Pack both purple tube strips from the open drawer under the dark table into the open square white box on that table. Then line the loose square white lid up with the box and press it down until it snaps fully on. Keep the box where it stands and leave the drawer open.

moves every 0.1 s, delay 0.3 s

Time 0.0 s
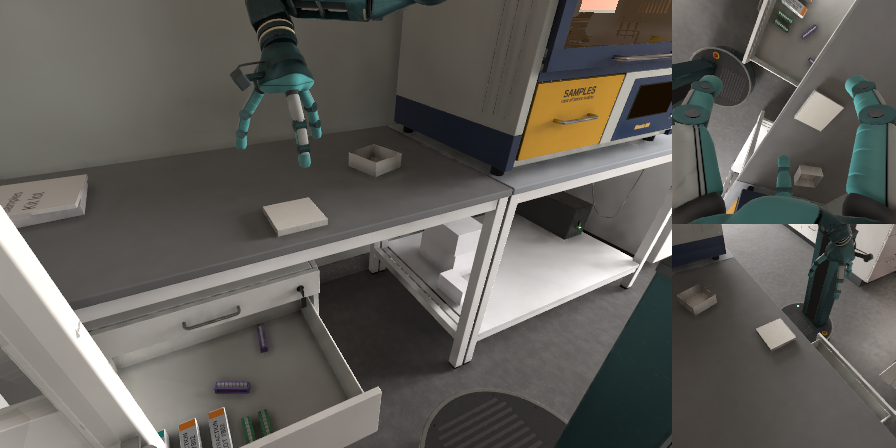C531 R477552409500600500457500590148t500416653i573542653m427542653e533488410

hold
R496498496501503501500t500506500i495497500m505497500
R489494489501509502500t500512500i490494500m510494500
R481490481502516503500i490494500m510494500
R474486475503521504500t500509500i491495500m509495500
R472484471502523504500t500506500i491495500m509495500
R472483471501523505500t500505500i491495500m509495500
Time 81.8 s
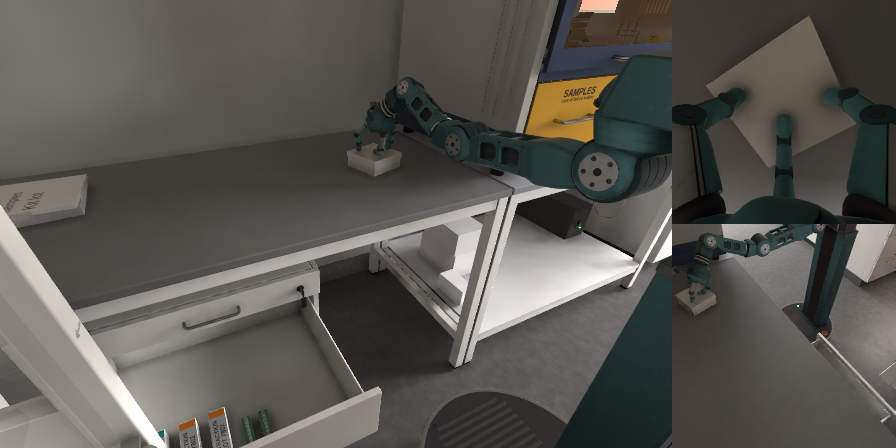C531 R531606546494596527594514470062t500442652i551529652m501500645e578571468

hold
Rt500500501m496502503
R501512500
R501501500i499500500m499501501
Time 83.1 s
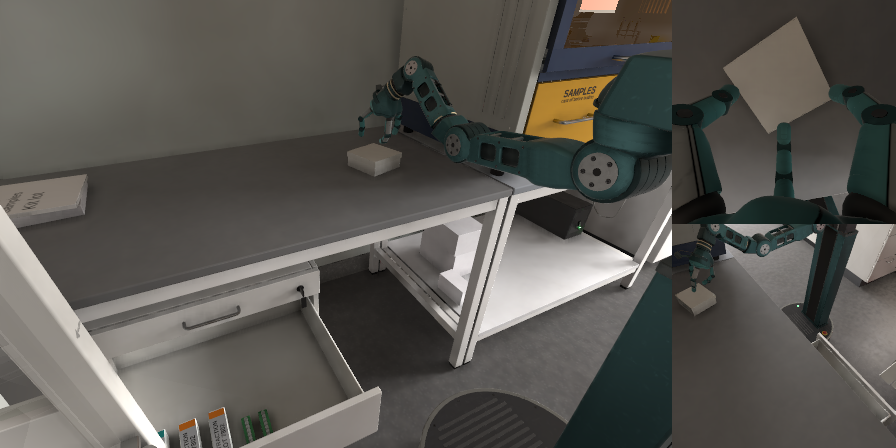C531 R534591539494596526594514470087t500432652i559534652m483510650e578572468

R502494496t500496499m478513498
R500497499m488507499
hold
Rt500501500m498501500
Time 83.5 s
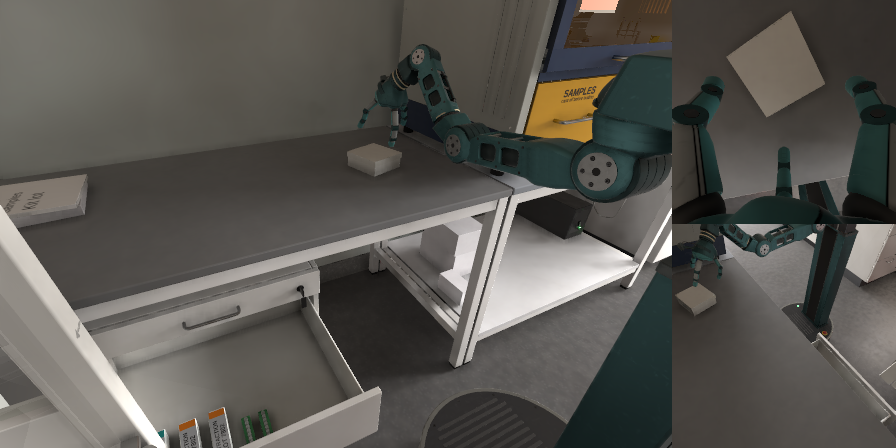C531 R537584535494596526594514470142t500417653i573542652m439535654e578572468

hold
hold
hold
hold
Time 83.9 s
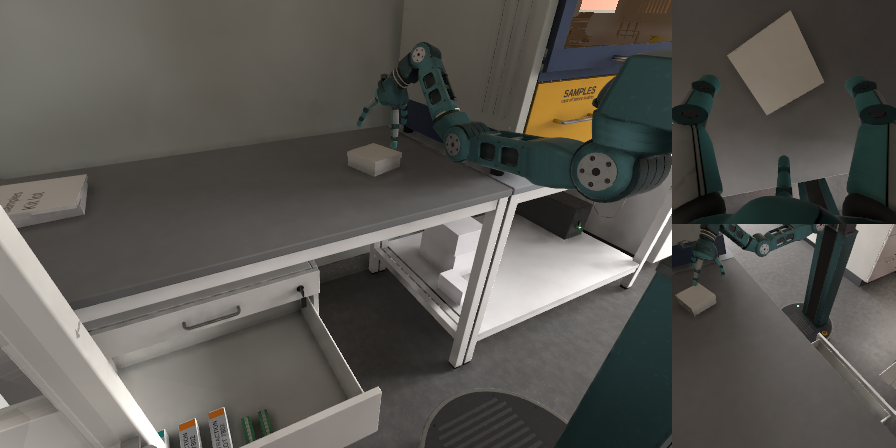C531 R537583535494597526594513470148t500414652i573542652m427542653e578571468

hold
hold
hold
hold
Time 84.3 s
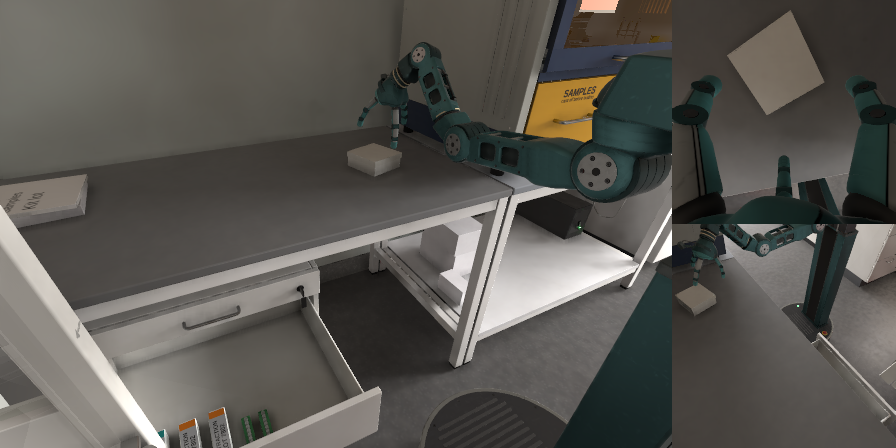C531 R537583535494597526594513470148t500416652i573542652m427542653e578571468

hold
hold
hold
hold
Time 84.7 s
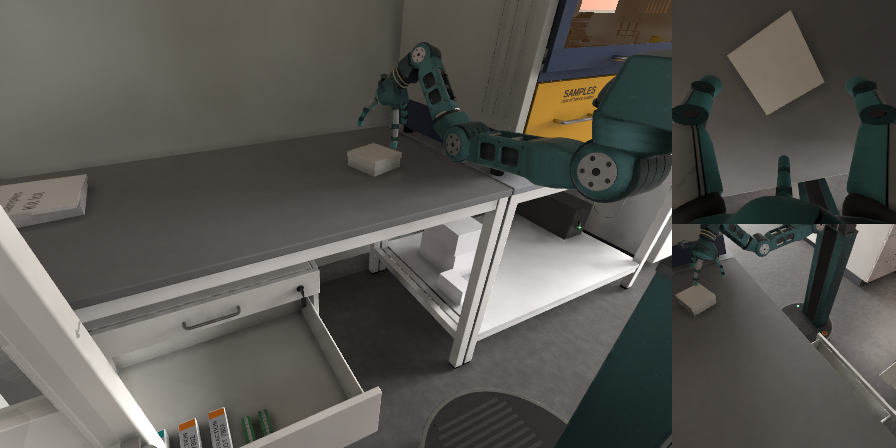C531 R537583535494597526594513470148t500416652i573542652m427542653e578571468

done
